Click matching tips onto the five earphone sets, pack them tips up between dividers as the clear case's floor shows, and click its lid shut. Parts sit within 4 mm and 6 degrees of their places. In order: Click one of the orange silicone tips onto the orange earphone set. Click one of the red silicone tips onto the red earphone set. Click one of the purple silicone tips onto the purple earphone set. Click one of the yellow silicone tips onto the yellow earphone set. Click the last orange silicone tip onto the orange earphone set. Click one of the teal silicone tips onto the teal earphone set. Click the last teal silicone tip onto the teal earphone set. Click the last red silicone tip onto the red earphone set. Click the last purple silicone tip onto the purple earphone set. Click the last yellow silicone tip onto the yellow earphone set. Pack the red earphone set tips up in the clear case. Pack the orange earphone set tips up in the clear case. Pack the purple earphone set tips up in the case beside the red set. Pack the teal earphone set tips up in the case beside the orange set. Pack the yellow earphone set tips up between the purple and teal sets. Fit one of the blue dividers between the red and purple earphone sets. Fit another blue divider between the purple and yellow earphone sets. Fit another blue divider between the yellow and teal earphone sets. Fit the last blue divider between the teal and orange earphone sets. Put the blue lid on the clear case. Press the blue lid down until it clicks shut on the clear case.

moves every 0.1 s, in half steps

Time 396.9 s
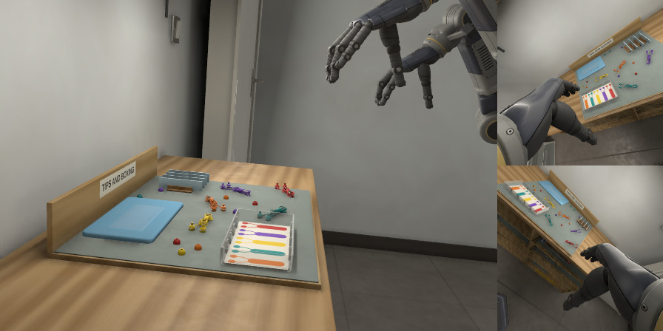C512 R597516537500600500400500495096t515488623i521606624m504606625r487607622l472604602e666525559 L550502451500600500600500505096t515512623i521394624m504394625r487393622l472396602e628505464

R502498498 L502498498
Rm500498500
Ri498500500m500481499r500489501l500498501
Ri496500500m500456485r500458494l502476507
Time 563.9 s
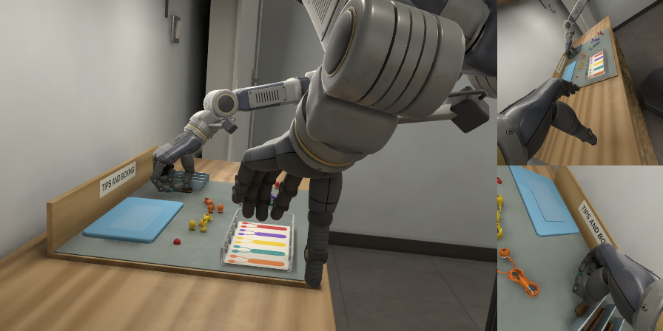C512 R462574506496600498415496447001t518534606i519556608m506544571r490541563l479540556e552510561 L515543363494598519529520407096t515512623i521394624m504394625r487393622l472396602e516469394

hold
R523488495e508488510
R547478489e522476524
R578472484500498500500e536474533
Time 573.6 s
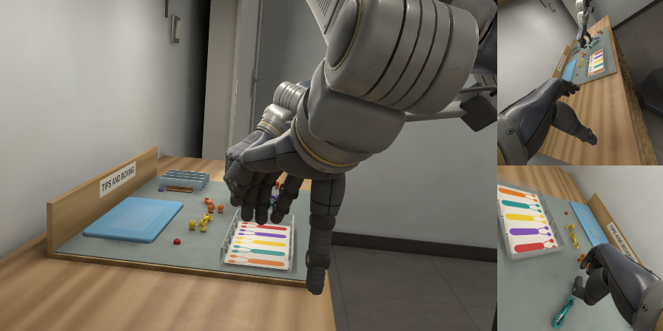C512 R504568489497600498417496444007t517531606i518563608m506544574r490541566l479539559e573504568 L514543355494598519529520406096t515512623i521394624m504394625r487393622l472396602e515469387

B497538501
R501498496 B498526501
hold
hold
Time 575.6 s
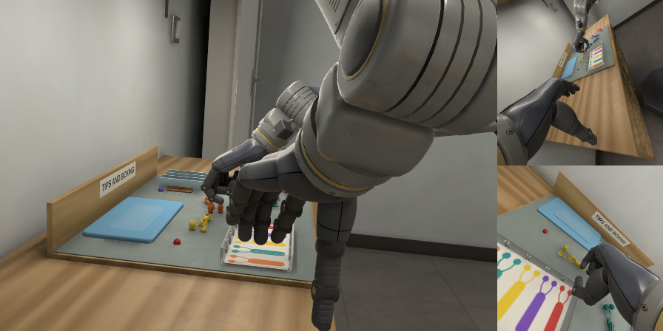C512 R496568466498600500401498512007t517531606i518564608m506544574r490541566l479539559e552521540 L514544345494598519530520407096t515512623i521394624m504394625r487393622l472396602e515469376

R480502464502564500500e426526406
R480502464502564500500e435520402
R480504464502564500500e445516400
R480504464502564500500e453510398
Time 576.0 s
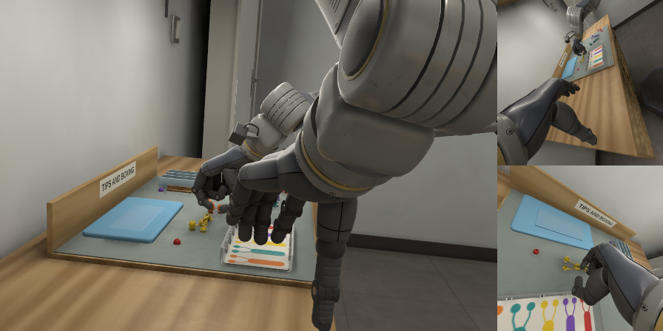C512 R491569458499600502418498557007t517531606i518564608m506544574r490541566l479539559e538526519 L514544345494598519530520407096t515512623i521394624m504394625r487393622l472396602e515469376

R478502464502564502500e461506398
R478502464500564502500e469502398
R477508460500564502500e475496397
R474512455502560502500e474476393
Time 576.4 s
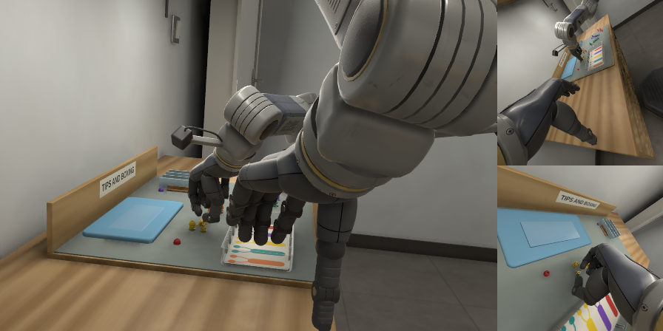C512 R485570449499600504455497589007t517531606i518564608m506544574r490541566l479539559e531526496 L514544345494598519530520407096t515512623i521394624m504394625r487393622l472396602e515469376

R471518451502552502500e483472395
R469522452500542502500
R478520464500528502500
R487512478500518502500
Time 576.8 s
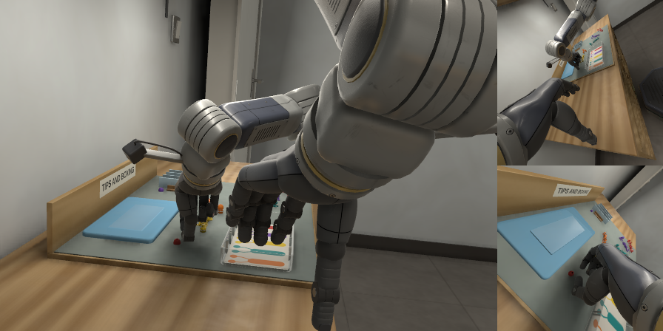C512 R479575439500600505481495598007t517531606i518564608m506544574r490540566l479539559e529521475 L514544344494598519530520407096t515512623i521394624m504394625r487393622l472396602e515469376

R494504491
R498500500498502500500
hold
hold
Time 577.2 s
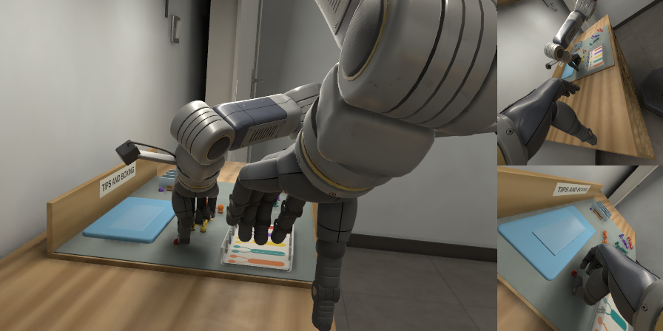C512 R478575439500600504484496599007t517531606i518564608m506544574r490540566l479539559e530520471 L514544345494598519530520407096t515512623i521394624m504394625r487393622l472396602e515469376

hold
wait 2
R502484502
R504470501
R508460498
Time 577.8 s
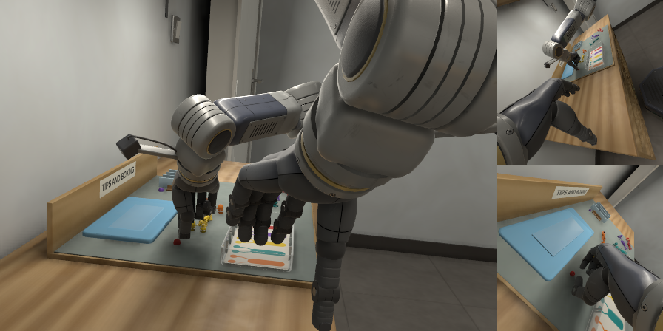C512 R479572438500600504484496599007t517531606i518564608m506544574r490540566l479539559e529519472 L514544345494598519530520407096t515512623i521394624m504394625r487393622l472396602e515469376

R514458497e485462507
R516468497e482450510
R516480498e487462507
Re494480501
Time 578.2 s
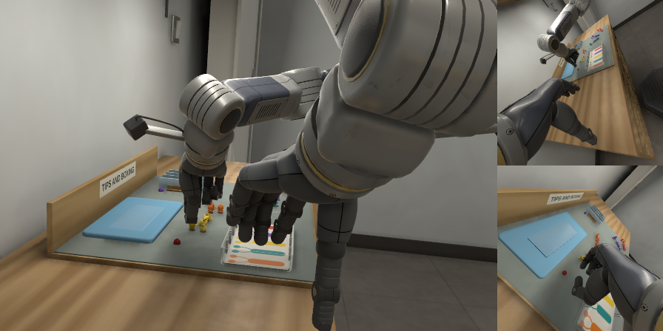C512 R481565437499600504484496599007t517531606i518564608m506544574r490540566l479539559e526512474 L514544345494598519530520407096t515512623i521394624m504394625r487393622l472396602e515469376

hold
hold
hold
hold
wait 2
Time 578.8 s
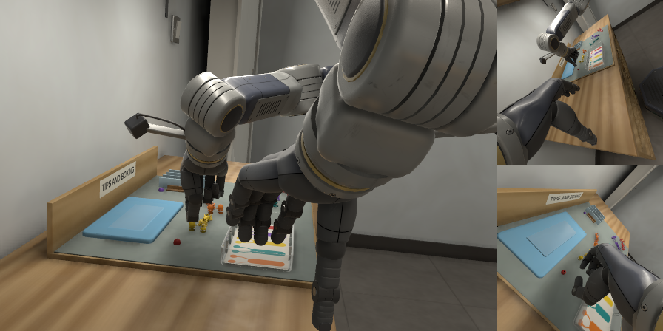C512 R482565437500600504484496599007t517531606i518564608m506544574r490540566l479539559e526511474 L514544345494598519530520407096t515512623i521394624m504394625r487393622l472396602e515469376

R498510502
R493522504
R489534505
R489540505500500502500
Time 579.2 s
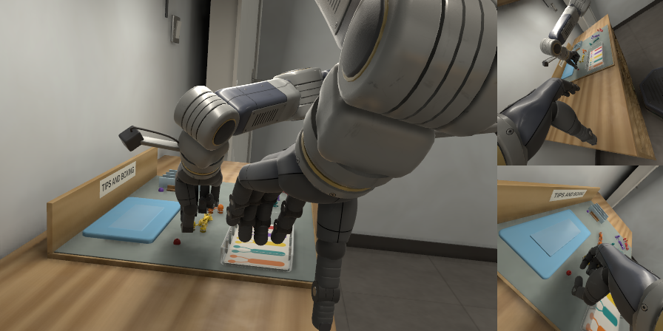C512 R479571438500600504484496599007t517531606i518564608m506544574r490540566l479539559e527512473 L514544345494598519530520407096t515512623i521394624m504394625r487393622l472396602e515469376

R493532504
R495520503
hold
R502502502
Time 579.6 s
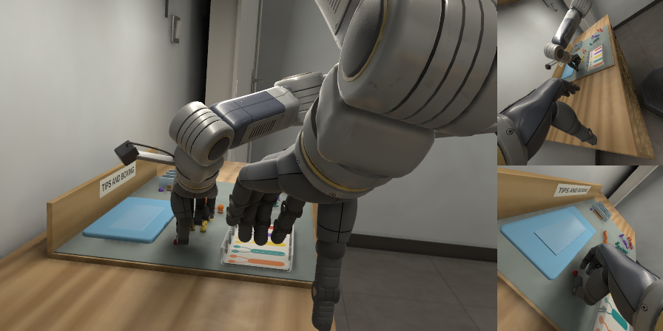C512 R478575438499600505484495599007t517531606i518564608m506544574r490540566l479539559e528515471 L514544345494598519530520407096t515512623i521394624m504394625r487393622l472396602e515469376

hold
hold
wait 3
R497502503
R491504506
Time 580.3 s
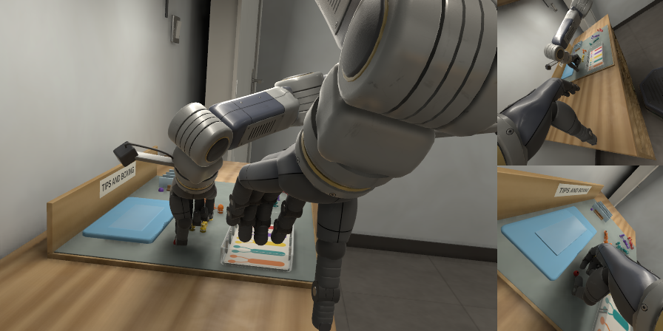C512 R477576438499600505484495599007t517531606i518564608m506544574r490540566l479539559e528515471 L514544345494598519530520407096t515512623i521394624m504394625r487393622l472396602e515469376

R495508505
R498508502500502500500
R502506502
hold
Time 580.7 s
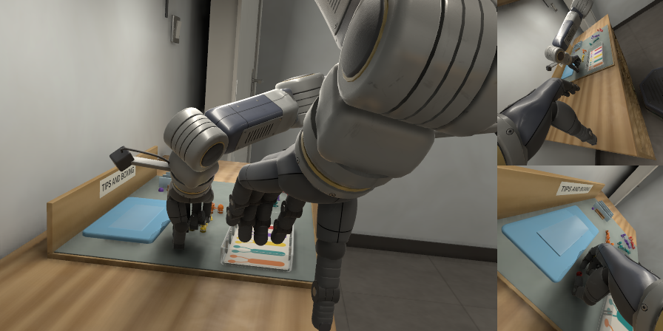C512 R476577438499600505485495599007t517531606i518564608m506544574r490540566l479539559e528515470 L514544345494598519530520407096t515512623i521394624m504394625r487393622l472396602e515469376

hold
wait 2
R502500502t500504500i500496500
R502502502t500505500i500495500
R502502502
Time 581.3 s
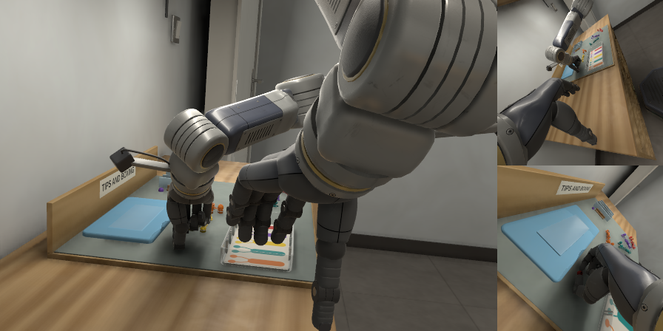C512 R476578438499600505485495599002t517535606i518560608m506544574r490540566l479539559e528515470 L514544345494598519530520407096t515512623i521394624m504394625r487393622l472396602e515469376

Ri500495500
Ri500495500
Rt500497500i500499500
Ri500500499m500500498r500500498l500500499
Rt500501499i500498499m500500497r500500497l500500498
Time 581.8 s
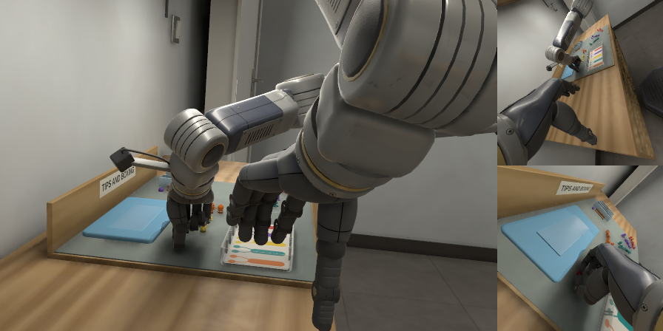C512 R476578439499600505485495599002t517534606i518558608m506544574r490541566l479539559e528515470 L514544345494598519530520407096t515512623i521394624m504394625r487393622l472396602e515469376

hold
Rm500500498r500500498l500500498
hold
hold
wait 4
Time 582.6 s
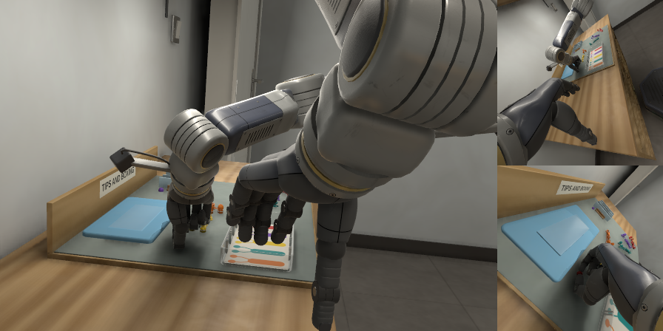C512 R476578438499600505485495599000t517535606i518557608m506544571r490540563l479539557e528515470 L514544345494598519530520407096t515512623i521394624m504394625r487393622l472396602e515469376

R502492502
R502484502
R502482502
R503484503
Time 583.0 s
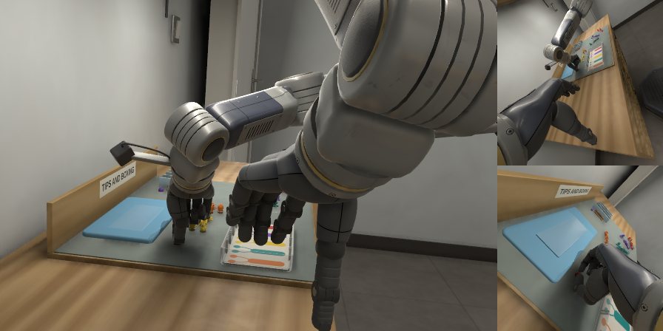C512 R476575438499600505485495599000t517536606i519556608m506544571r490540563l479539557e528514470 L514544345494598519530520407096t515512623i521394624m504394625r487393622l472396602e515469376

Ri500499500
Rt500504501i500496500m500500504r500500503l500500503
hold
Ri500496500
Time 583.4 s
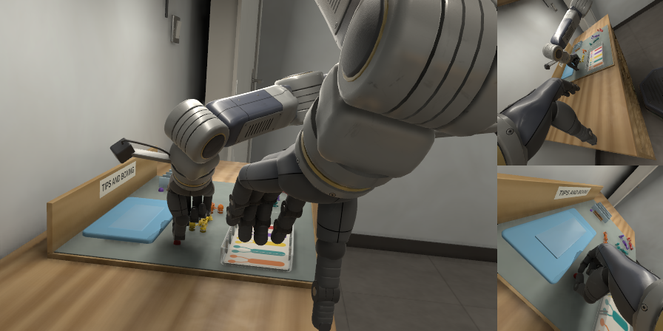C512 R476574439499600505485495599000t517539607i519553608m507543574r490540565l478539559e528514470 L514544345494598519530520407096t515512623i521394624m504394625r487393622l472396602e515469376

Rt501499500i500502500
R511494502t501491501i499511500
R523490501t500492501
R527490502t500494500
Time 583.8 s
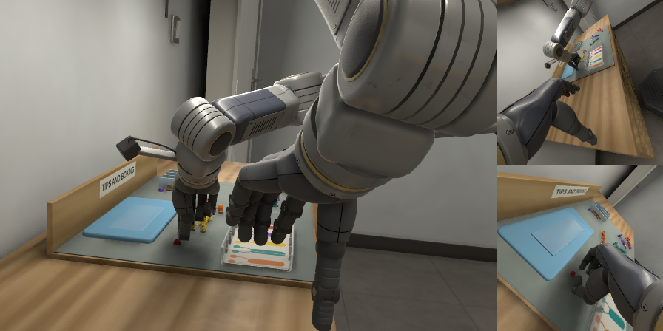C512 R479573438499600505484495599006t518532607i518562608m507544574r490540566l478539559e528514472 L514544345494598519530520407096t515512623i521394624m504394625r487393622l472396602e515469376

R527494502
R519496502
hold
hold
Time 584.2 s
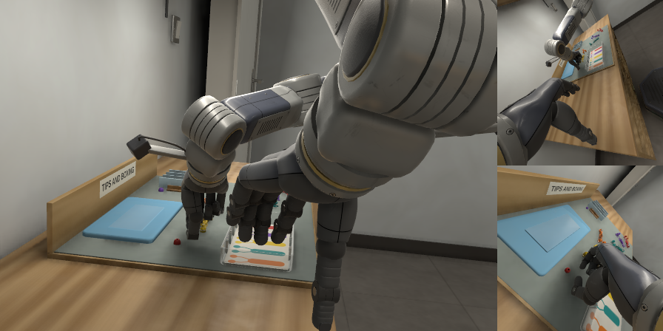C512 R482573439499600505485495599008t518531607i518563608m507544574r490540566l478539559e527516475 L514544345494598519530520407096t515512623i521394624m504394625r487393622l472396602e515469376

R494504501
R485508499
R483508498
R487506499
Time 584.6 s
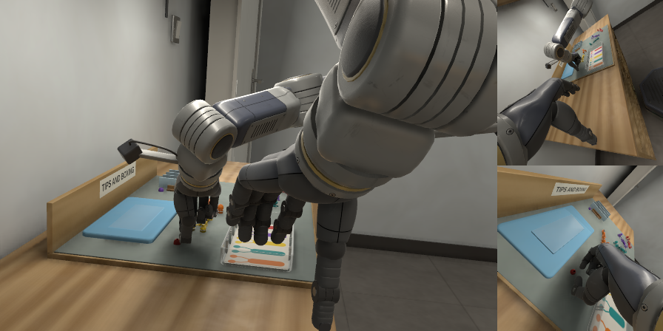C512 R479575438500600505485495599008t518531607i518563608m507544574r490540566l478539559e528515472 L514544345494598519530520407096t515512623i521394624m504394625r487393622l472396602e515469376

R494504501
hold
hold
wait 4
R497502503498498500500
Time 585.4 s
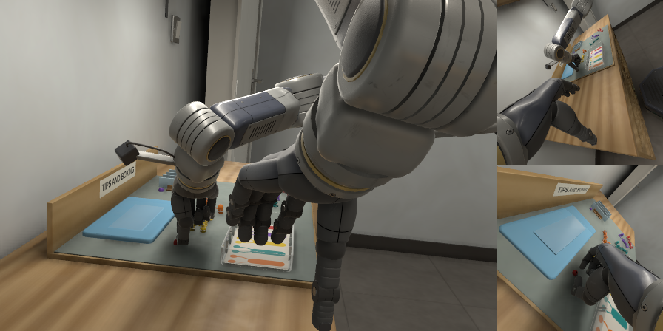C512 R478575438499600504484495599008t518531607i518563608m507544574r490540566l478539559e528515471 L514544345494598519530520407096t515512623i521394624m504394625r487393622l472396602e515469376

R491506506
R493508506
R498508502
R502508502
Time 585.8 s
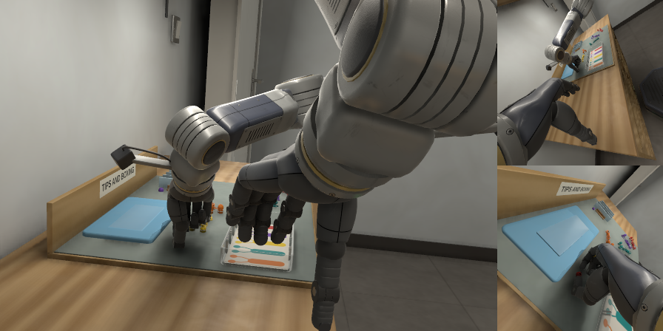C512 R476577438499600504484496599008t518531607i518563608m507544574r490540566l478539559e528516471 L514544345494598519530520407096t515512623i521394624m504394625r487393622l472396602e515469376

R502506502
hold
hold
Rt500505500i501495500
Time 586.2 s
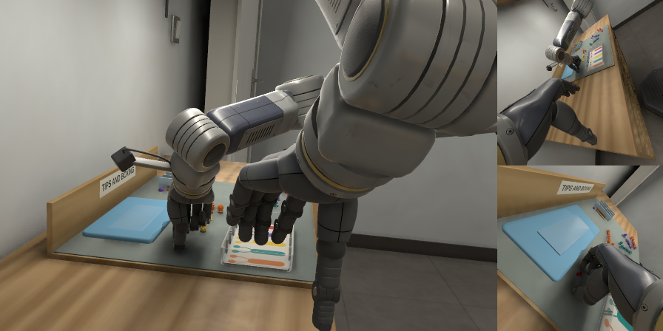C512 R477578438499600504484496599007t518531606i518563608m507544574r490540566l478539559e528516470 L514544345494598519530520407096t515512623i521394624m504394625r487393622l472396602e515469376

R502498502i500495500
Ri500495500
Ri500495500
Rt500497500i500499500
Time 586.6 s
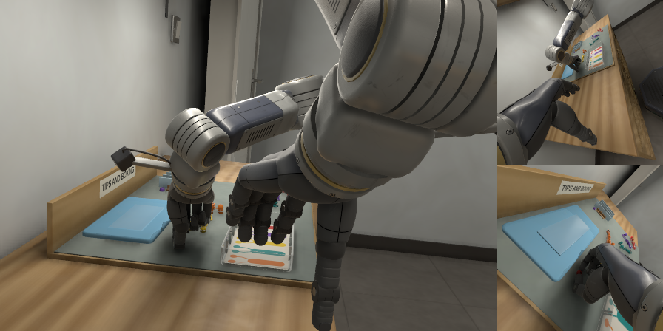C512 R477578438499600504484496599000t518535607i518558609m507544574r490540566l478539559e528516470 L514544345494598519530520407096t515512623i521394624m504394625r487393622l472396602e515469376

Rt500498499i500499499m500500498r500500499l501500499
Rm500500497r500500498l501500498
Rt500501499i500498499
Rm500500498r500500498l500500498
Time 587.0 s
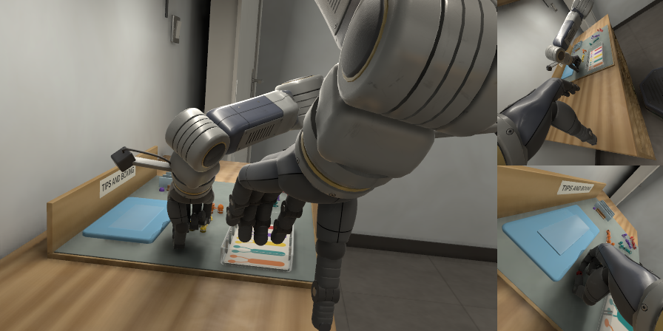C512 R477578438499600504484496599002t518534606i519557607m507544572r490540564l479539558e528516470 L514544345494598519530520407096t515512623i521394624m504394625r487393622l472396602e515469376

hold
Rt500501500m500500499
hold
R503498503
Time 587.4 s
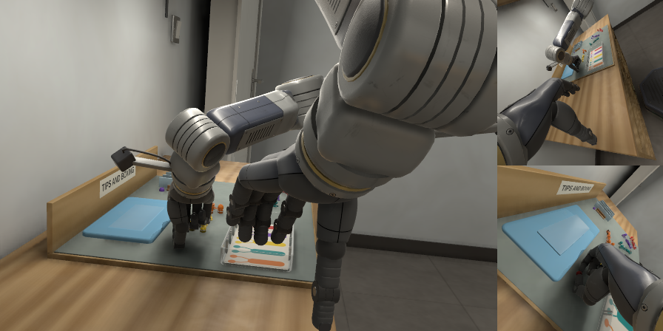C512 R477578438499600504484496599001t518534606i519556608m507544571r490540563l479539557e528516470 L514544345494598519530520407096t515512623i521394624m504394625r487393622l472396602e515469376

Rt500501500i500498500
Rr500501499
hold
hold
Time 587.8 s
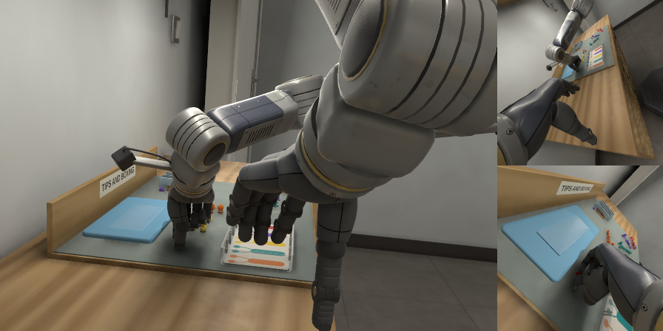C512 R477577439499600504484496599000t518534606i519556608m507544571r490541562l479539557e528516471 L514544345494598519530520407096t515512623i521394624m504394625r487393622l472396602e515469376

R502492502t500502499
R502484502
R503482503
R503484503i500498499
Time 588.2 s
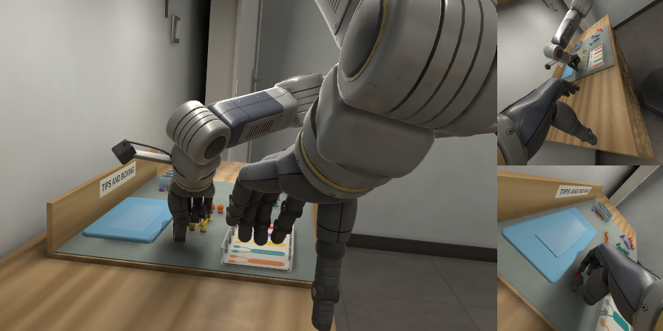C512 R477575439499600504484496599000t518535606i519556608m507544571r490541562l479539557e528515471 L514544345494598519530520407096t515512623i521394624m504394625r487393622l472396602e515469376

R502490502
hold
hold
R510490518500498500500
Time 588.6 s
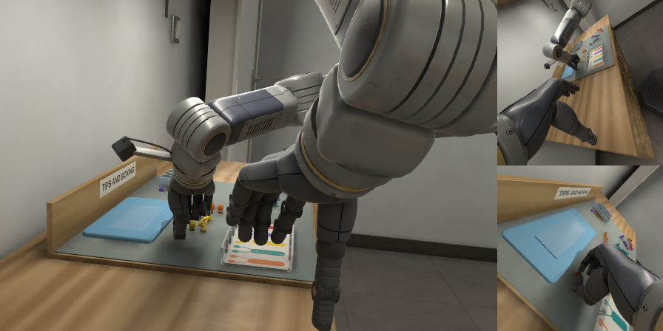C512 R477574439499600504483496599000t518535606i519555608m507544571r490541562l479539557e528515472 L514544345494598519530520407096t515512623i521394624m504394625r487393622l472396602e515469376

R523480540500496500500e491500559
R536474570500494500500e493504596
R547474590500492500500e498498619
R554482603500490500500e506488630
